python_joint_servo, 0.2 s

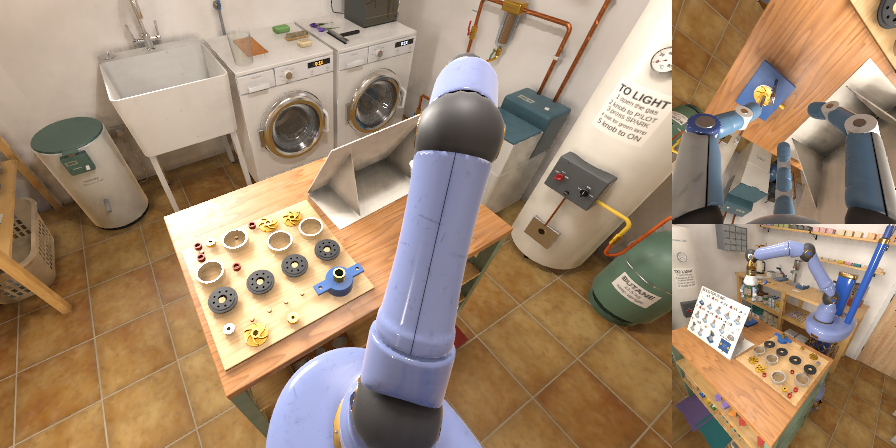R joints 44 37 -4 71 2 72 -61, 440 -398 224, 0 0 -100, 97 23 0, 60, tips 0 -38 147, 33 20 147, -33 19 147. Torso joints 592. Base. Head -29 49. Camera 9 114 754, 58 -32 -75, -48 -88 0
arm.servo_j([0.764, 0.643, -0.071, 1.241, 0.043, 1.258, -1.063])
arm.gripper.move(0.060)
arm.move_thumb(0.000, -0.038, 0.147)
arm.move_index(0.033, 0.020, 0.147)
arm.move_middle(-0.033, 0.019, 0.147)
torso.move(0.592)
base.move(0.000, 0.000, 0.000)
head.move(-0.499, 0.849)

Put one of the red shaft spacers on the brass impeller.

arm.servo_j([0.662, 0.566, -0.080, 1.377, 0.041, 1.209, -0.895])
